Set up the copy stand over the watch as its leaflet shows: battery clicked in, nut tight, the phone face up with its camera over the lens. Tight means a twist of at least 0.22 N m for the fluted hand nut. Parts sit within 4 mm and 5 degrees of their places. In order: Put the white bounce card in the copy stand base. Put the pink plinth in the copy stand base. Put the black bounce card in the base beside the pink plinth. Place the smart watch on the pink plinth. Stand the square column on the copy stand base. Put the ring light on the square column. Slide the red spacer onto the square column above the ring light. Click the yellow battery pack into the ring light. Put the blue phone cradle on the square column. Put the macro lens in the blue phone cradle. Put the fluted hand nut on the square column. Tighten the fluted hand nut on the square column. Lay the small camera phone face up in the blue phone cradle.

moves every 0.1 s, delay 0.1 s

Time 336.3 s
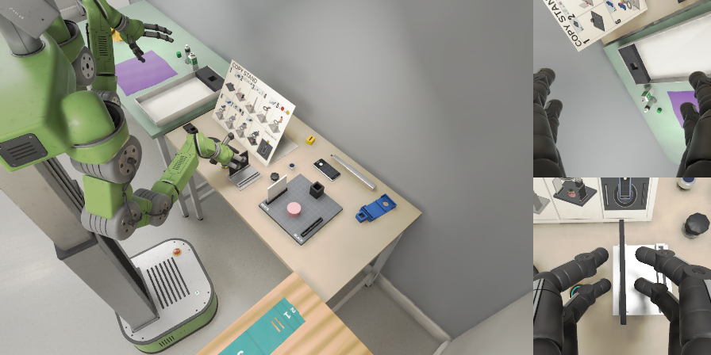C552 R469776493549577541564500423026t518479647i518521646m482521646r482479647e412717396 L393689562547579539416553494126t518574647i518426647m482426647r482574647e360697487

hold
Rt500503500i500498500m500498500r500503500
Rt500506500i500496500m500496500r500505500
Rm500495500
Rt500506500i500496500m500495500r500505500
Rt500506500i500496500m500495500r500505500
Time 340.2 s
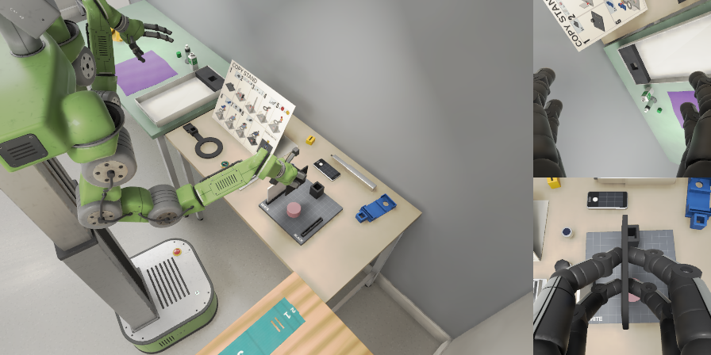C552 R526747443547577542566501425000t518496646i518510645m482509646r482495645e425709391 L393689562547579539416553494126t518574647i518426647m482426647r482574647e360697487

R522535462
R522537464m500457466r500539470
R520534469500500500500
R517529476
R509517486
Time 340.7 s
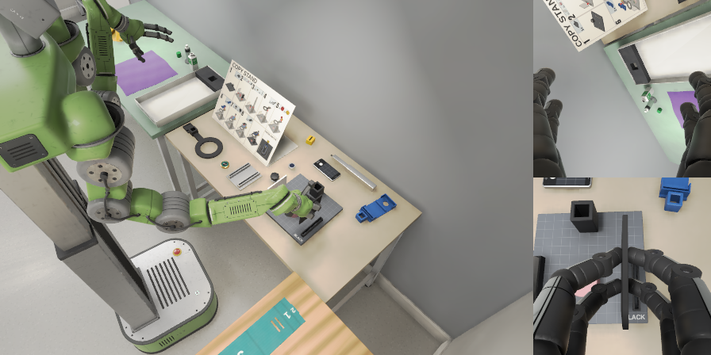C552 R538764424547577543566501425000t518496646i518510645m482509646r482495645e432713388 L393689562547579539416553494126t518574647i518426647m482426647r482574647e360697487

R502506495499500499500
hold
hold
R499499500
hold
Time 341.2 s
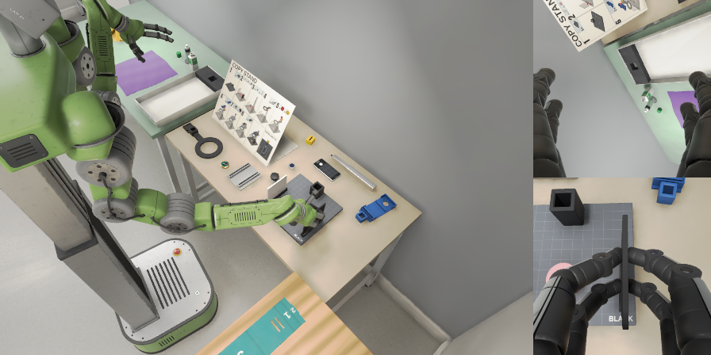C552 R541768421548577543566501425000t518496646i518510645m482509646r482495645e434713387 L393689562547579539416553494126t518574647i518426647m482426647r482574647e360697487

R499502500499500499500
R498507502498499498500
R498510502497499498500
R499509501
R499509500
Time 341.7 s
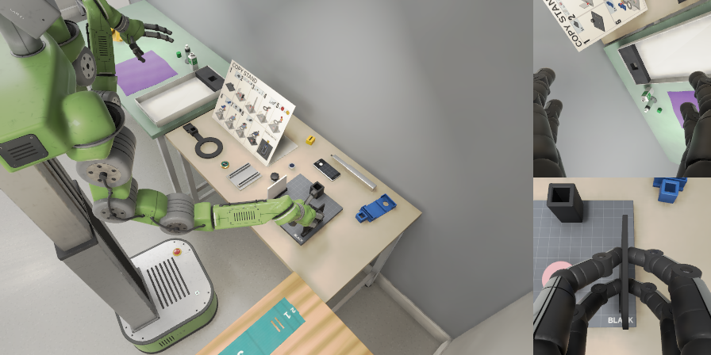C552 R541771421549577541567497426000t518496646i518510645m482509646r482495645e434714388 L394689562547579539415553494126t518574647i518426647m482426647r482574647e360697487

R499510500
R499508499
R499504499
hold
hold
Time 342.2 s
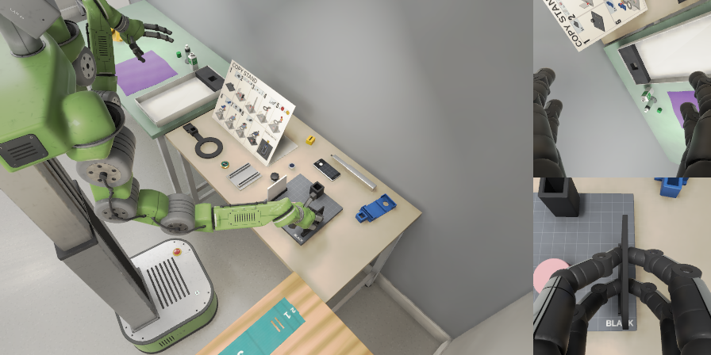C552 R541775421549577541567497426000t518496646i518510645m482509646r482495645e434715388 L394689562547579539416553494126t518574647i518426647m482426647r482574647e360697487

Rt500516491i500476487m500475486r500522488
Rt500501500i500499500m500499500r500501500
Rt500499500i500501500m500501500r500499500
Rt500499500i500501500m500501500r500499500
Rt500498499i500501499m500501499r500499499
Rt500498499i500502499m500502499r500498499
Rt500489500i500509500m500508500r500491500
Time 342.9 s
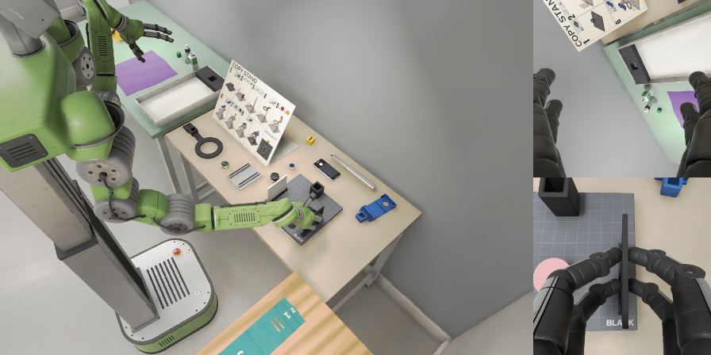C552 R540775421549577541567497426004t518493646i518513645m482511646r482492645e434715388 L393689562547579539416553494126t518574647i518426647m482426647r482574647e360697487

Ri500509501m500509501r500490501
Ri500506501m500505501r500492501
Ri500501501r500496501
Ri500498501
hold
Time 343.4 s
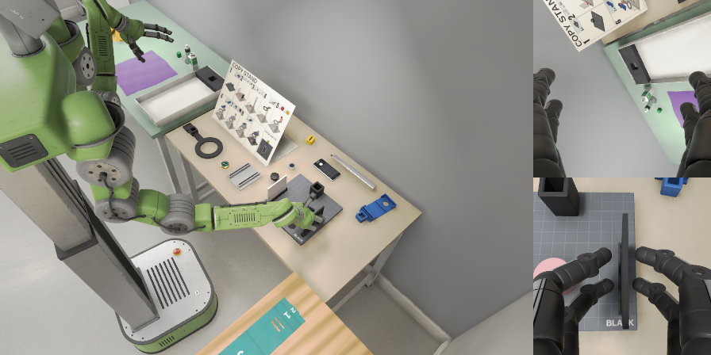C552 R540775421549577541567497426022t518482646i518520646m482518647r482482646e434715388 L393689562547579539416553494126t518574647i518426647m482426647r482574647e360697487

Ri500498500
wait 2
R500482500500499500500t500493500i500506500m500506500r500494500
R499464501500497500500t500488500i500511500m500511500r500488500
R498454505500496500500t500485500i500515500m500515500r500485500e501492500
R494458510500495501500e502493502
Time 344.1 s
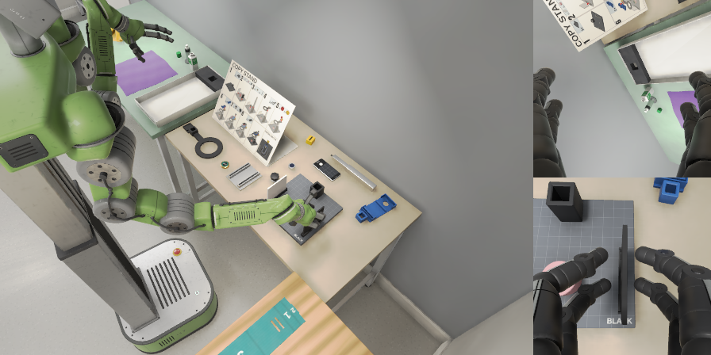C552 R541769422548577542568497427030t518477646i518523647m482523647r482477647e433714388 L394689562547579539415553494126t518574647i518426647m482426647r482574647e360697487

R488466520501495501500
R482475529501494501500
R473487537500494501500
R468493542500494501500
R463500543501493501500
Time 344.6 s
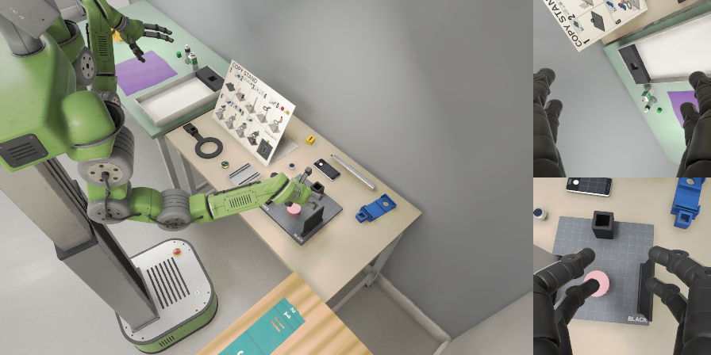C552 R533753434543578546575498433052t518466646i518534647m482534647r482466647e430711390 L394689562547579539415553494126t518574647i518426647m482426647r482574647e360697487

R463503543501493501500
R461507542501493501500
R462508541501493501500
R461510540501493501500
R460510540501493501500
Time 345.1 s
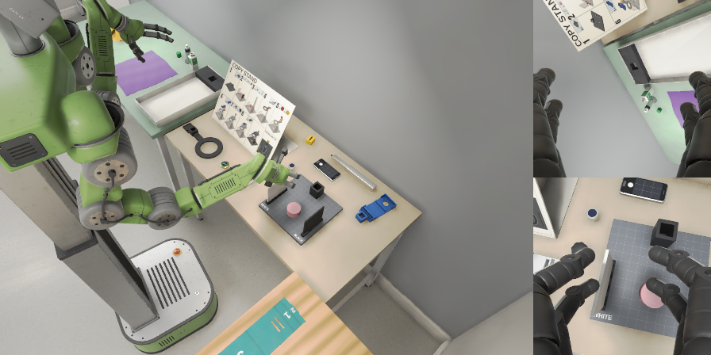C552 R514756457537578551582499442052t518466646i518534647m482534647r482466647e422712392 L393689562547579539416553494126t518574647i518426647m482426647r482574647e360697487

R459511539501493500500
R460512537501493500500
R459514537501493500500
R459514536501493501500
R458515536501493501500
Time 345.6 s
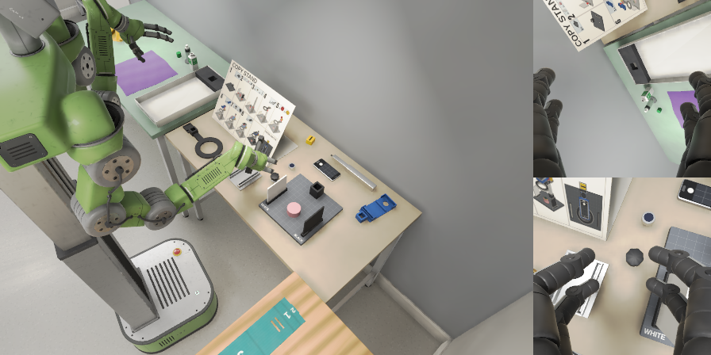C552 R494762478530578555588499452052t518466646i518534647m482534647r482466647e417714392 L393689562547579539416553494126t518574647i518426647m482426647r482574647e360697487

R458516534502493500500
R458519532502493500500
R457520531501493500500
R457521529501493500500
R457524525501493500500
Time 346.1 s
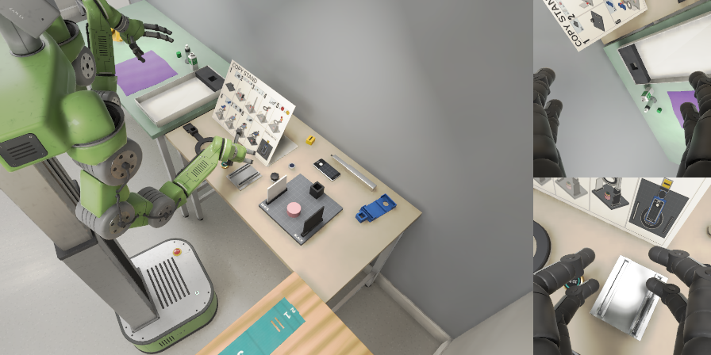C552 R473771496524577559593500463052t518466646i518534647m482534647r482466647e415716395 L393689562547579539415553494126t518574647i518426647m482426647r482574647e360697487

R460524519501493500500
R466521513501495500500
R480512506501497501500
R493504501
hold
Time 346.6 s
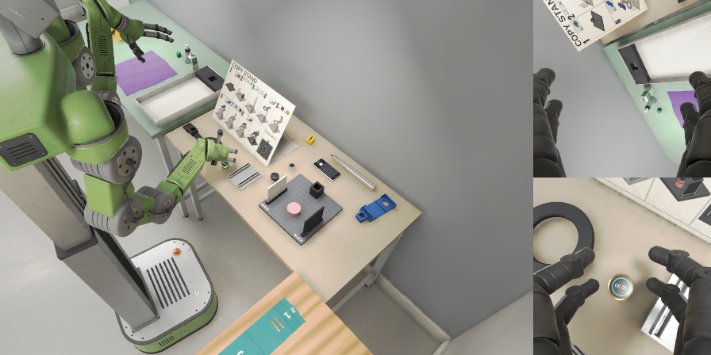C552 R455783506518577561596500472052t518466646i518534647m482534647r482466647e414718398 L393689563547579539416553494126t518574647i518426647m482426647r482574647e360697487

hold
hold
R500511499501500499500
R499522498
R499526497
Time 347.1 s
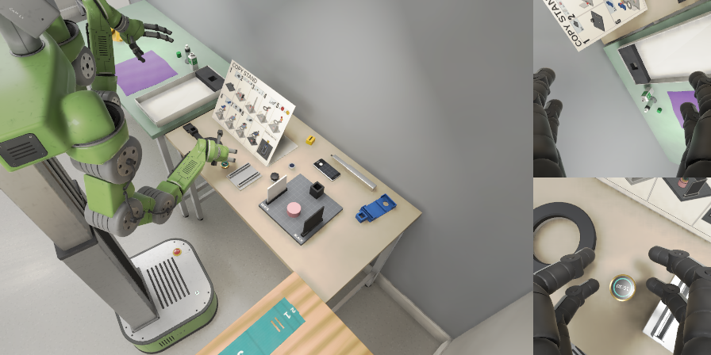C552 R455784507518576562596500472052t518466646i518534647m482534647r482466647e414718398 L393689562547579539416553494126t518574647i518426647m482426647r482574647e360697487

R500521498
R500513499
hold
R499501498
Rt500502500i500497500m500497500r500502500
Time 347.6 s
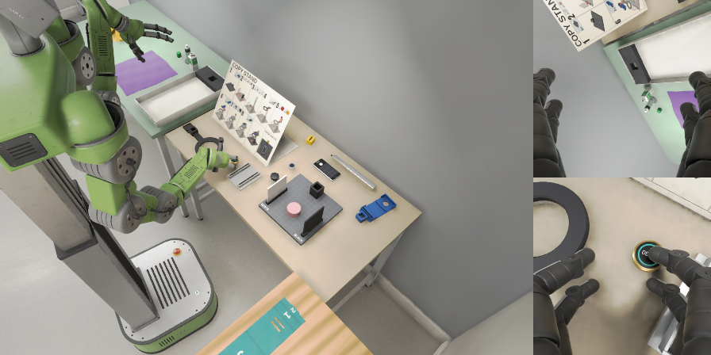C552 R455793507518576562596500472052t518466646i518534647m482534647r482466646e415720400 L393689562547579539416553494126t518574647i518426647m482426647r482574647e360697487

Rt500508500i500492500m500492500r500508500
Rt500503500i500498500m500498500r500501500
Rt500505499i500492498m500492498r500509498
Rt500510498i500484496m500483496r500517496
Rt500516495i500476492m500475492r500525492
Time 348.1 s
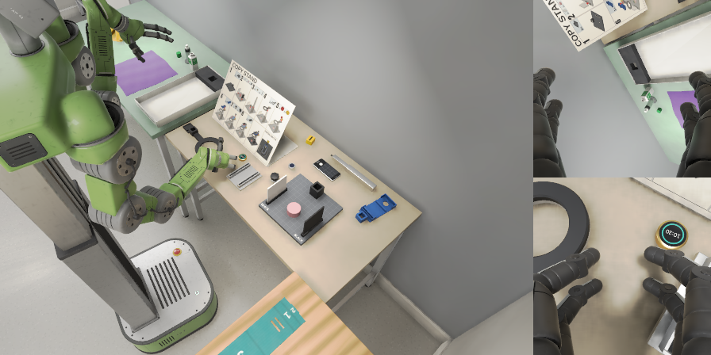C552 R455793506518576562596500472042t518471646i518529646m482530646r482470646e415720400 L393689562547579539416553494126t518574647i518426647m482426647r482574647e360697487

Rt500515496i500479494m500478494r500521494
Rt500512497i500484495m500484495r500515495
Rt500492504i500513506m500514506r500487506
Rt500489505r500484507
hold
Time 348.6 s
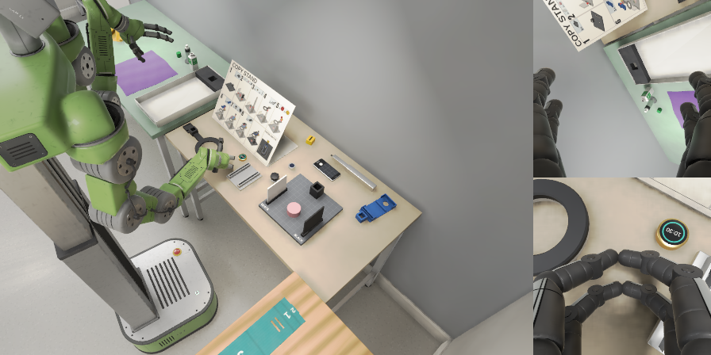C552 R455793506518576562596500472001t518488642i518506640m482507641r482492641e415720400 L393689563547579539416553494126t518574647i518426647m482426647r482574647e360697487

hold
Rm500504501r500495501
R500499498t500497500i500504500m500506501r500493501
R500492499t500492500i500509500m500512501r500486501
R502483501t500489500i500512500m500517500r500482500
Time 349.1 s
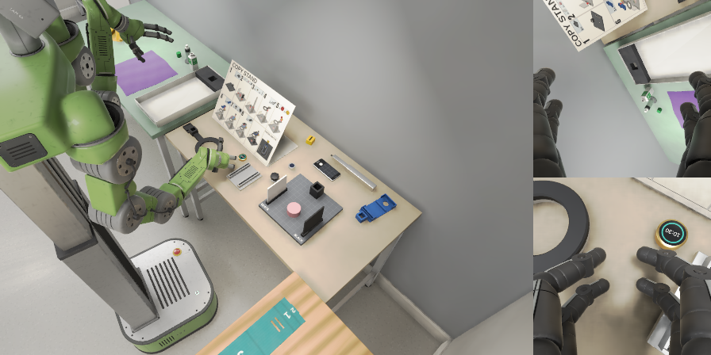C552 R455792506518576562596500472031t518476647i518523646m482524647r482476646e414720400 L393689562547579539416553494126t518574647i518426647m482426647r482574647e360697487

R510480506m500510500r500490500
R519482511500501500500m500503500r500497500
R528486516500502500500i500502500r500502500
R535488519m500498500
R534492518500502500500
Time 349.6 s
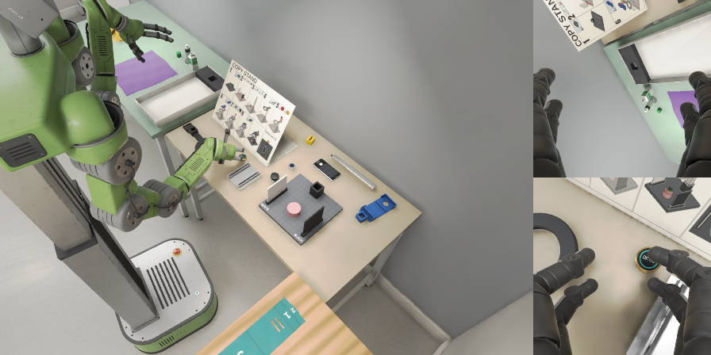C552 R464784511519576562596500471052t518466647i518534646m482535647r482465647e417718404 L393689562547579539416553494126t518574647i518426647m482426647r482574647e360697487

R528495515
R516498508
hold
hold
R499498498
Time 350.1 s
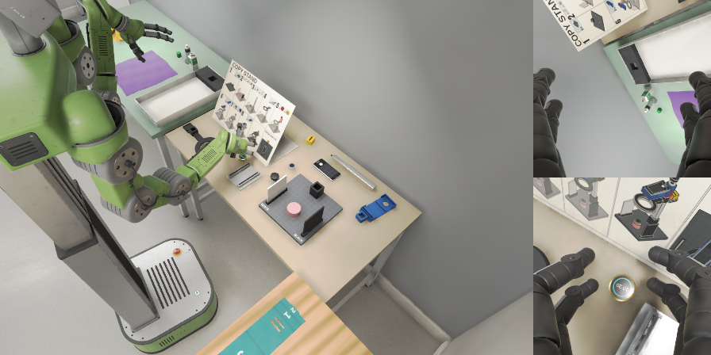C552 R474783517520576562595500469052t518466647i518534646m482534647r482465647e424715413 L393689563547579539416553494126t518574647i518426647m482426647r482574647e360697487

hold
hold
R500511499
R500521499
R499525499
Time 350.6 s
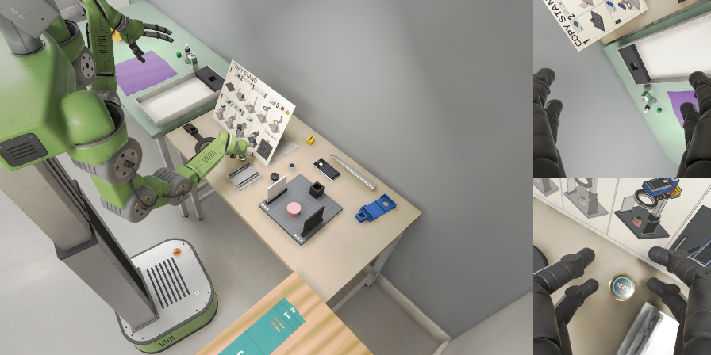C552 R474786516520576561595500469052t518466647i518534646m482534647r482465647e424715413 L393689563547579539416553494126t518574647i518426647m482426647r482574647e360697487

R499520499500501500500
R499512498
hold
R499502498
Rt500503500i500497500m500497500r500503500
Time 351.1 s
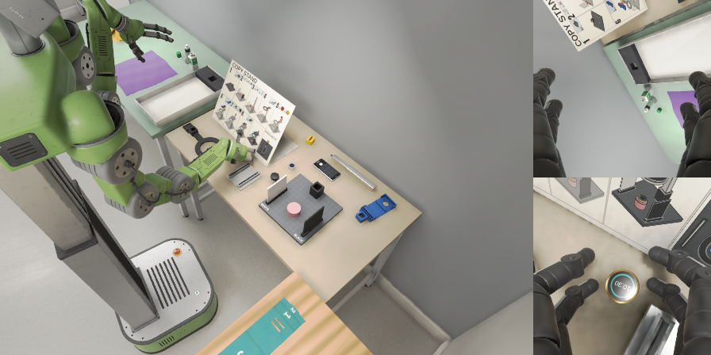C552 R474792517520576561595500469052t518466647i518534646m482534647r482466647e425716415 L393689562547579539416553494126t518574647i518426647m482426647r482574647e360697487

Rt500508500i500492500m500491500r500508500
Rt500503500i500499500m500498500r500502500
Rt500505499i500492499m500491499r500509499
Rt500511497i500484496m500483496r500518496
Rt500517495i500475492m500474492r500526492
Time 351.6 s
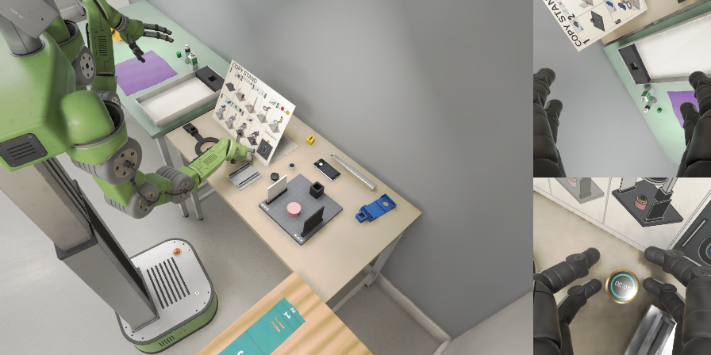C552 R474792517520576561595500469039t518472646i518528646m482529646r482471646e425716416 L393689562547579539416553494126t518574647i518426647m482426647r482574647e360697487

Rt500515496i500479493m500478493r500523493
Ri500488496m500479493
Rt500502500i500498500m500481494r500519494
Rt500489504i500517507m500498501r500501501
Rt500489505r500502502
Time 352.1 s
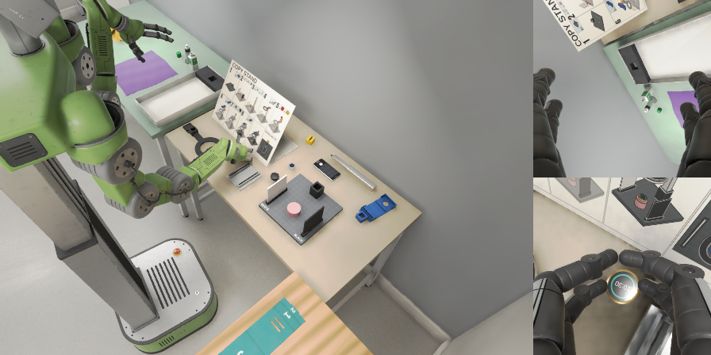C552 R474793517520576561595500469001t518488642i518506640m482524646r482476645e425716416 L393689562547579539416553494126t518574647i518426647m482426647r482574647e360697487

hold
Rm500496501
R500500498t500499500m500495500r500503501
R502491494500501500500m500494500r500504501
R506480489499504500500m500494499r500504500
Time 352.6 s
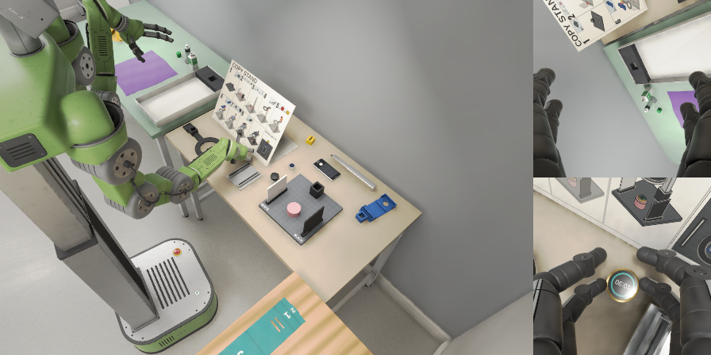C552 R474792516520576561595500469028t518478647i518522646m482525648r482475648e425716415 L393689562547579539416553494126t518574647i518426647m482426647r482574647e360697487

R513471479499507501500m500494498r500506498
R519469469499509501500m500493498e493502477
R524471463499511502500r500507497
R527472462499512501500
R529472462499512501500m500493498r500508497
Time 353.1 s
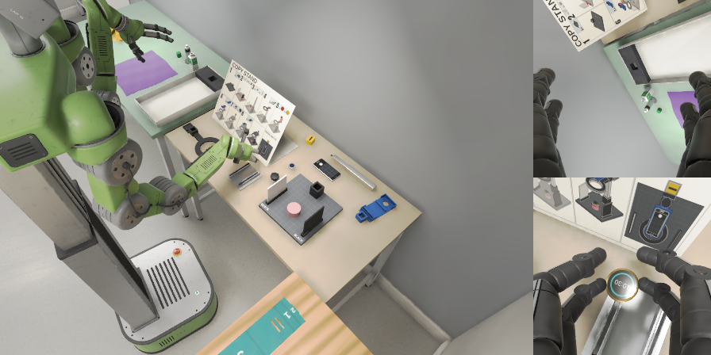C552 R482779503527578557589502455029t518478646i518522646m482524648r482475648e422717406 L393689562547579539416553494126t518574647i518426647m482426647r482574647e360697487

R529473462499512501500
R530473462499512501500m500492497
R531474462499512500500m500491497r500509498
R532474462499512500500
R532476462499512500500
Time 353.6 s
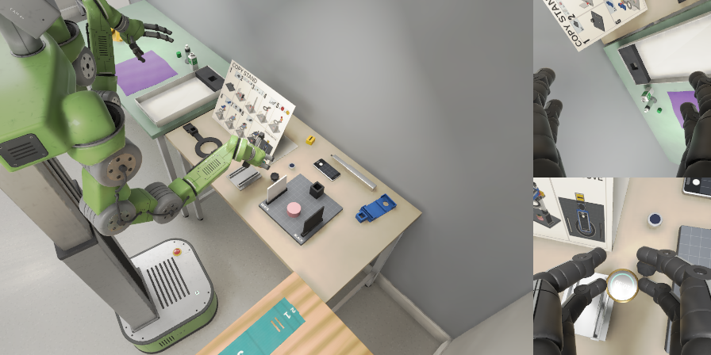C552 R497766483537579549578502438029t518478646i518522646m482524647r482475647e420714398 L393689562547579539416553494126t518574647i518426647m482426647r482574647e360697487

R532479461500512499500m500491497r500510497
R533483460500512499500m500490497
R533489459499512499500r500511497
R532496459499512499500r500511497
R528509460500511498500m500489497
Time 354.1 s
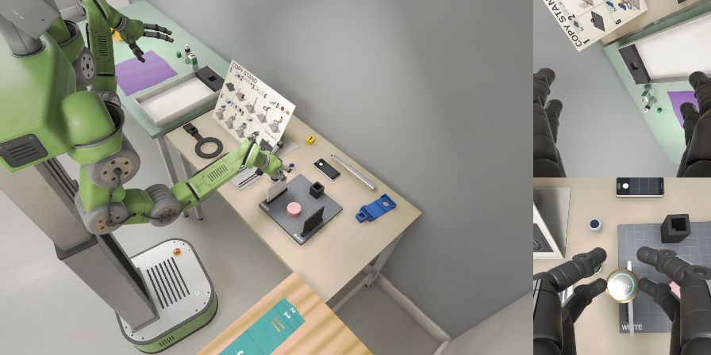C552 R514757462546579540564501423029t518478646i518522646m482524647r482475647e421712394 L393689562547579539416553494126t518574647i518426647m482426647r482574647e360697487

R525519462500511498500r500512497
R521530465500512498500
R518537470500512497500m500488497r500513497
R514538476500509497500
R510533482500506498500
